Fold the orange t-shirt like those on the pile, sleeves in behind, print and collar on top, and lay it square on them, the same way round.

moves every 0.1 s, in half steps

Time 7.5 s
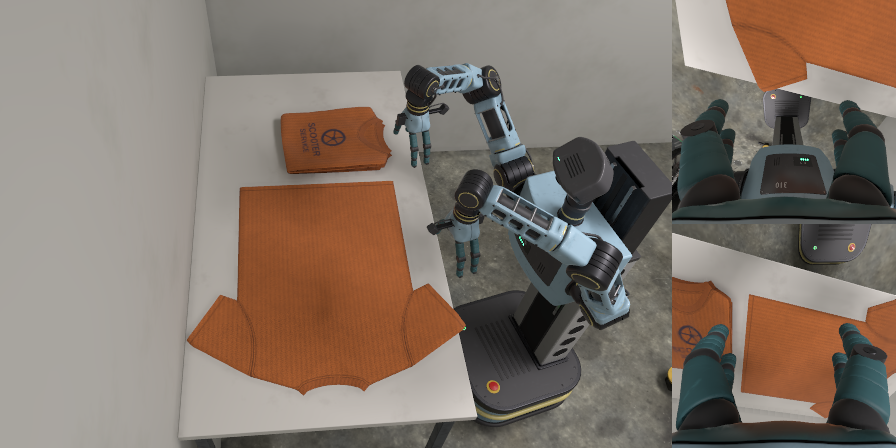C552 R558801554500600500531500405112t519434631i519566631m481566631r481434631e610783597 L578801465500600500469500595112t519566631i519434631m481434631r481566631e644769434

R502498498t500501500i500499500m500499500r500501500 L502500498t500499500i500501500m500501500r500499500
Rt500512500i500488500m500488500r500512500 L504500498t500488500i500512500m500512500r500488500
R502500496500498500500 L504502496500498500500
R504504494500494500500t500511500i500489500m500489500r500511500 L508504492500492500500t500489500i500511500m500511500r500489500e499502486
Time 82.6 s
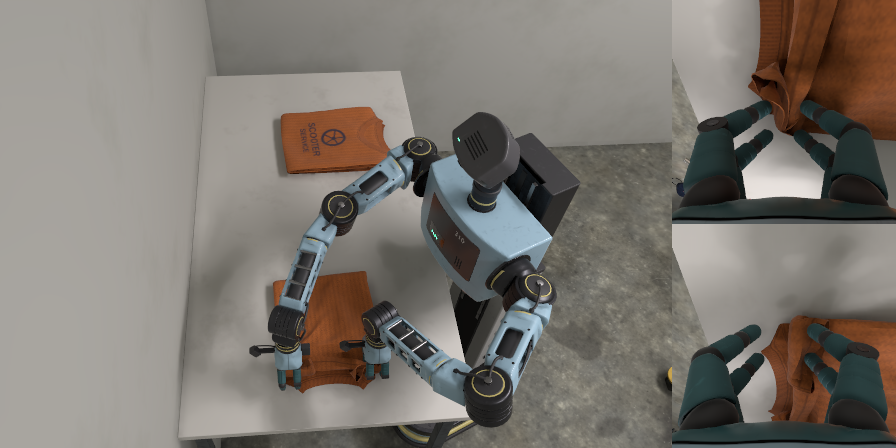C552 R478863410501599485491515599047t518469631i519532631m481532631r481469631e507796488 L532863416501600492492508599027t519524630i519480629m481480629r481519629e581785367

R503498480488500499500m500498500 L501500476494500500500i500501501m500501501
R503498478488500499500 L501498476494500500500t500499501i500500501m500499501r500501501
R503498478488500499500i500499499 L503498476494500500500i500499501
R505498480488500499500 L503498478494500500500m500499501
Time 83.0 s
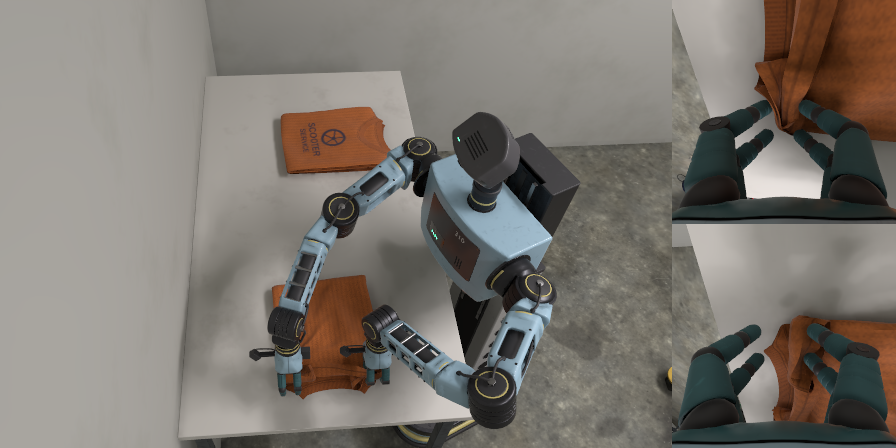C552 R478863406502598479492521597047t518469631i519532631m481531631r481469631e508797487 L532863412501599489492511599026t519523631i519480630m481480630r481519630e582785366

R503498484490500499500 L503500480494500500500
R503498486492500500500 L503500484
R503498490494500500500 L501500490496500500500
L500498494
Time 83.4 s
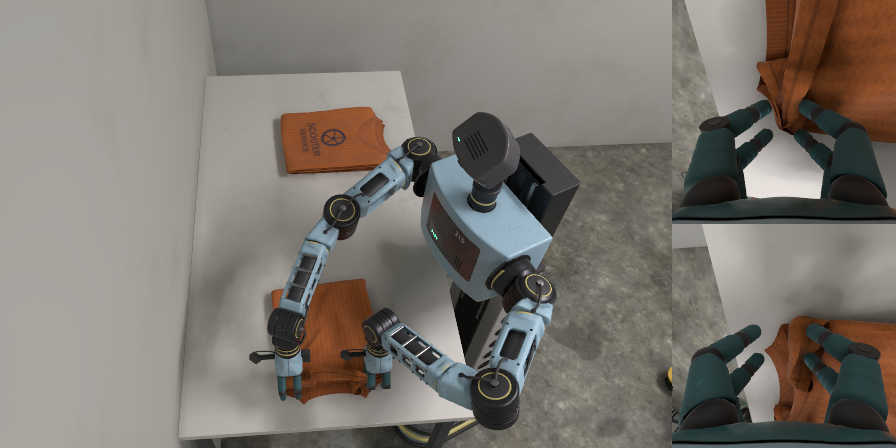C552 R479863403502597475492525597046t518469631i519531630m481531631r481469631e509797486 L532863409501599487492513599027t519523631i519480630m481479631r481520630e584785366

R502494498i500500501 L500494498
R502490502496500500500 L500486500496500500500r500501500
R502478504494500500500 L500476502494500500500
R504468506494500500500m500499499 L500464506492500500500m500499500
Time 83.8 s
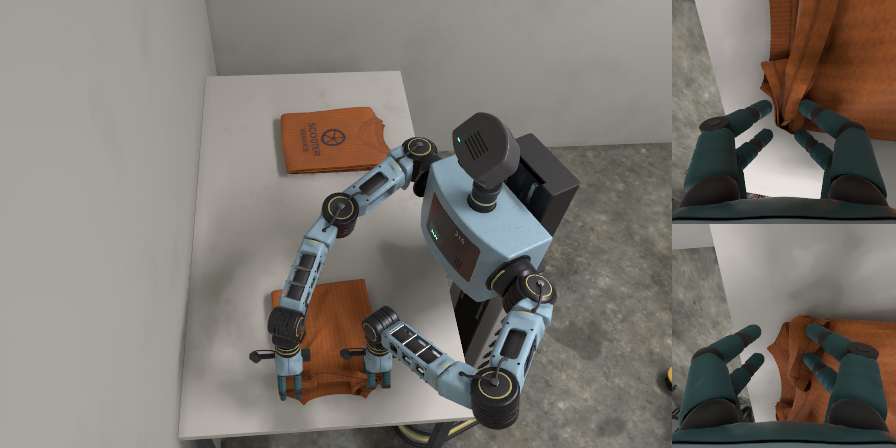C552 R479861403502596473492527596046t518469631i519531631m481531631r481469631e508797487 L532861408502599485492515598026t519522631i519480630m481479631r481520630e583784366

R504458508492500500500 L500456508490500499500
R505454510492500500500 L497452510486500499500t500505501i500493501m500493501r500507501e481466517
R505454512488500499500m500501500 L497454514482500499500t500509501i500489501m500490501r500511501e473466522
R505456516486500499500 L497456518478500499500t500508500m500491500
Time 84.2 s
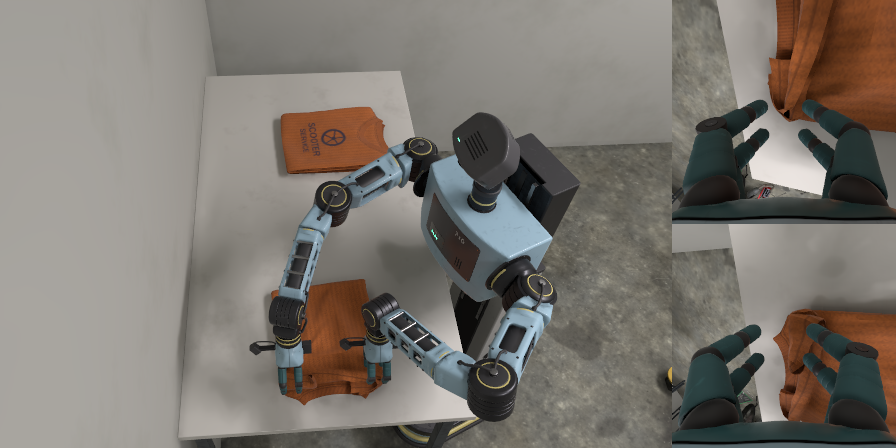C552 R479853404502595468492532594046t518469631i519531631m481530630r481469631e504792493 L532853410502597477492523597039t519528632i519473631m481473631r481527631e581779368

R505458522486500499500 L495460522478500499500r500506500
R504462528486500497500 L495462526478500499500
R506464532486500497500 L492464532478500499500
R506466536486500497500 L492468534476500499500
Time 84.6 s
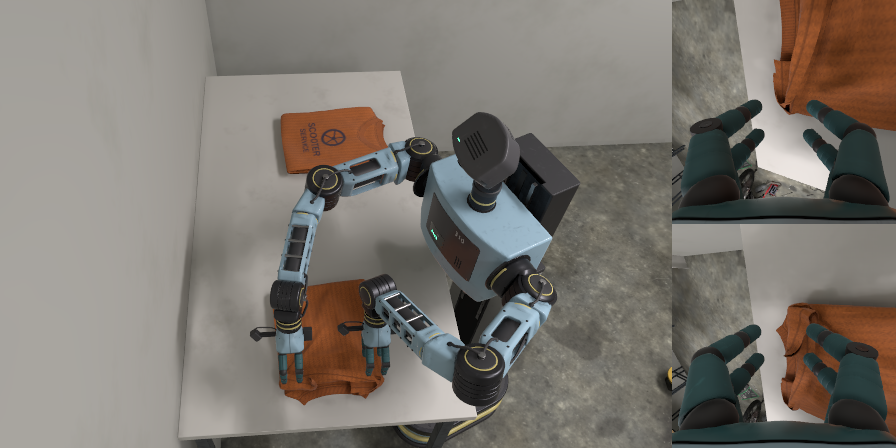C552 R480847408503592460492540591046t518469631i519531631m481531631r481469631e498789503 L530847414503594465492535593046t519531631i519469631m481469631r481531631e574774374

R506472536486500499500 L492474536478500499500
R504476536488500499500e483484555 L494480534480500499500
R504484528490500497500 L496486528486500499500
R503490520 L499492520490500499500
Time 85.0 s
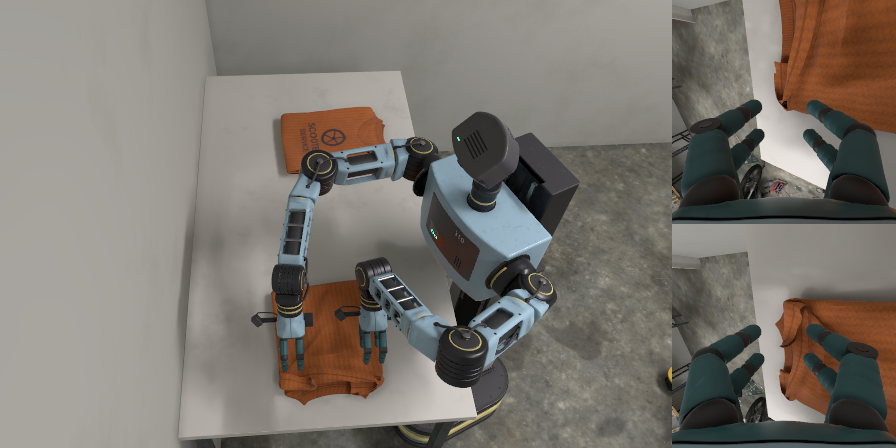C552 R480843414503589454493546588046t518469631i519531631m481531631r481469631e495786513 L529843419504589455493545589046t519531631i519469631m481469631r481531631e567772381

R503494510
hold
L502498500
L502498500
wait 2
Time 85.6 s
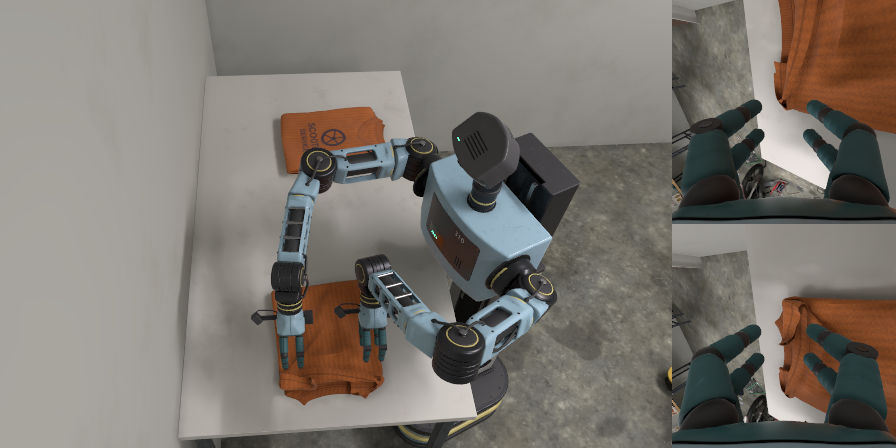C552 R480843414504589454493547588046t518469631i519531631m481531631r481469631e494786515 L529843419504588453493547588046t519531631i519469631m481469631r481531631e565771383

hold
hold
R502500498
hold
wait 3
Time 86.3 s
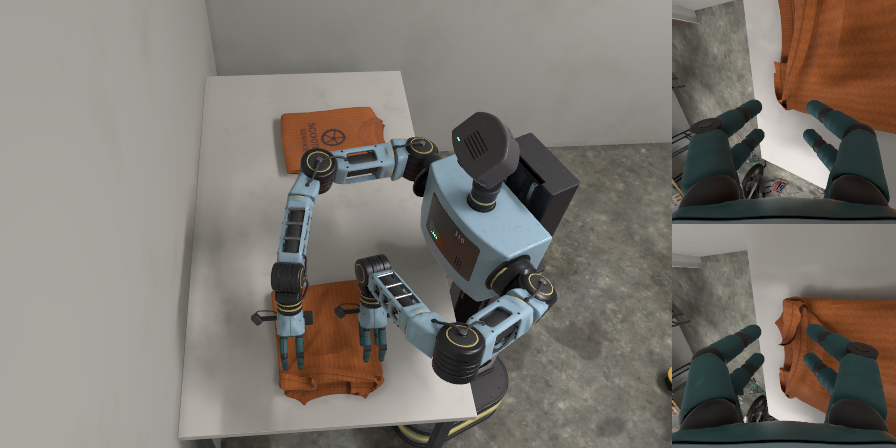C552 R480843414504589454493546588046t518469631i519531631m481531631r481469631e494786514 L529843419504588453493547588046t519531631i519469631m481469631r481531631e565771383

B499497500
B496490500
B492478500
B487466500
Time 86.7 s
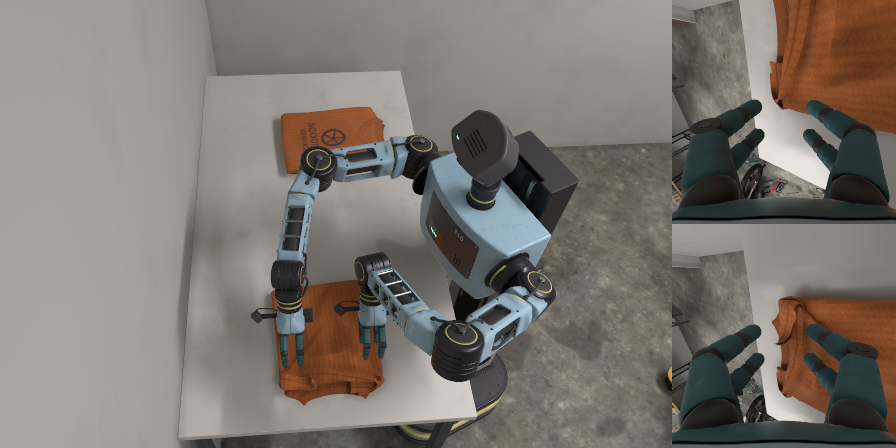C552 R480843417504589454493546589046t518469631i519531631m481531631r481469631e494786519 L529843423504589454493546588046t519531631i519469631m481469631r481531631e565771388

B483456500
B480449500
B478443501
B476439501
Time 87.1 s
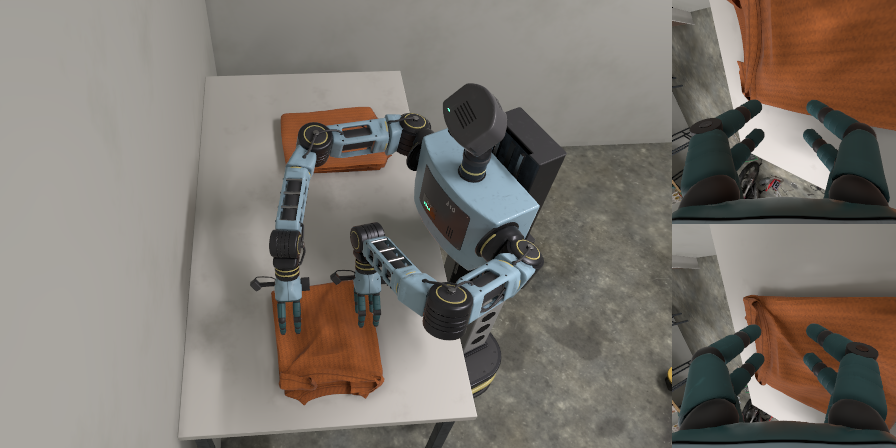C552 R478843440504589454493547588046t518469631i519531631m481531631r481469631e491786541 L526843446504588453493547588046t519531631i519469631m481469631r481531631e562771410

B476437500
B477439500
B478443500
B480449500
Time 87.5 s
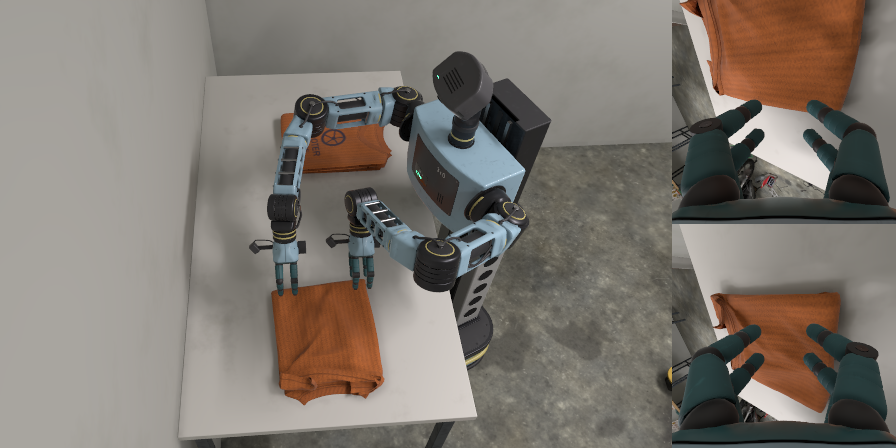C552 R474843468504588453493547588046t518469631i519531631m481531631r481469631e488786568 L523843473504588453493547588046t519531631i519469631m481469631r481531631e560771437

B483456500
B487466501
B491478501
B496490500
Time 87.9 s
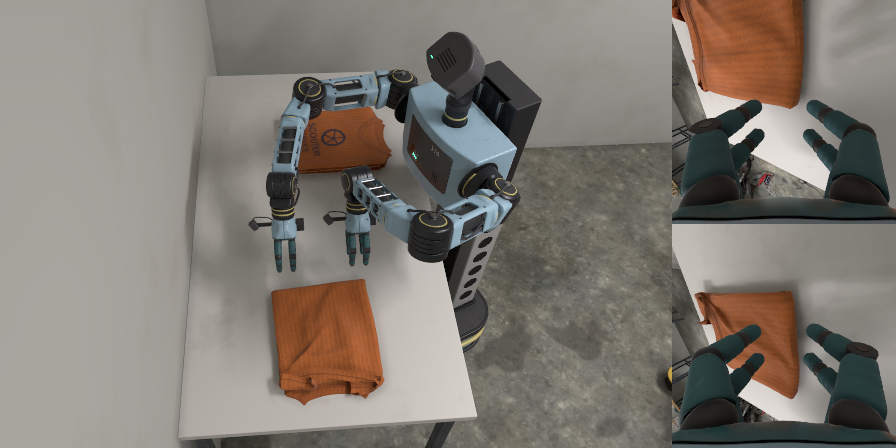C552 R473843484504588453493547588046t518469631i519531631m481531631r481469631e487786583 L521843490504588453492547588046t519531631i519469631m481469631r481531631e558771453

hold
hold
hold
hold
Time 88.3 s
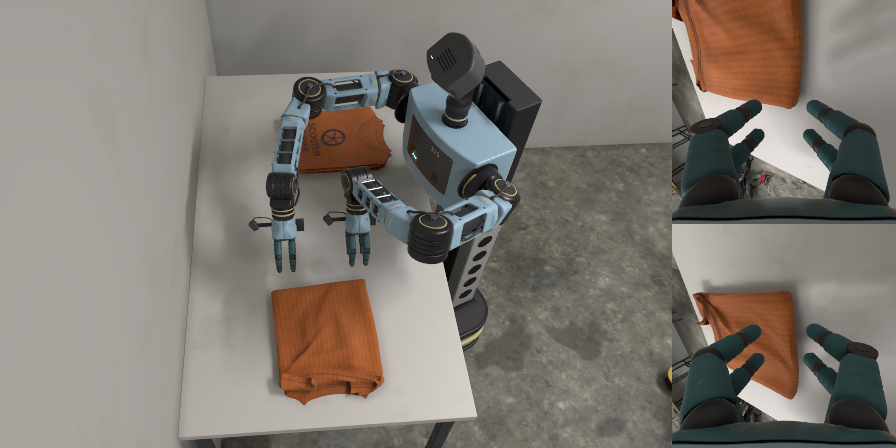C552 R473843483504589454493546588046t518469631i519531631m481531631r481469631e487786584 L522843489504589454492546588046t519531631i519469631m481469631r481531631e558771453

hold
hold
hold
R502500500
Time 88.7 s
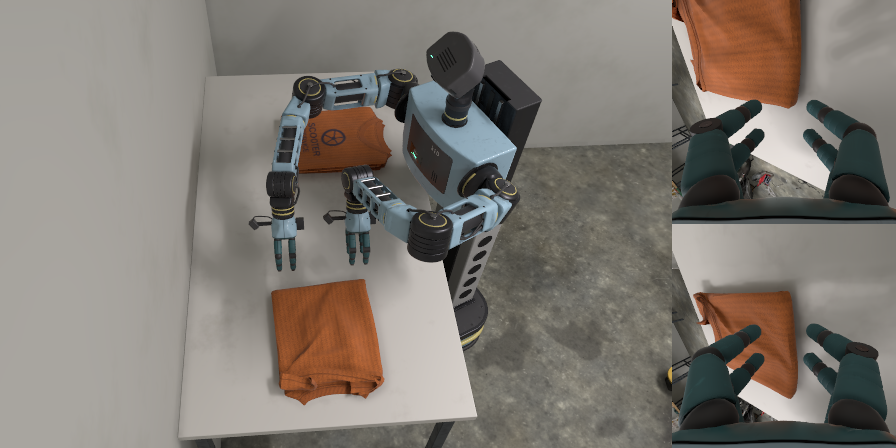C552 R473843484504589454493547588046t518469631i519531631m481531631r481469631e487786584 L522843489504588453492547588046t519531631i519469631m481469631r481531631e558771453

R500502500498500500500 L500502500498500500500
R500506500496498500500 L498506500496498500500
R498510498 L496510500
R498514496494498500500 L496516498494498500500
